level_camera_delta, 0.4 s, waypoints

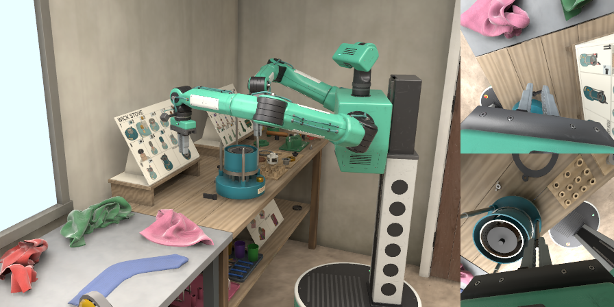R 119 542 2023, 1 100 0, 84 0 54, 7. L -178 542 1774, -1 100 -1, -62 0 78, 18. Base. Camera 1570, 0 30 95, 100 0 0

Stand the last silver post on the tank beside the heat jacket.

R502506499500500500493 L499501499 B500500500
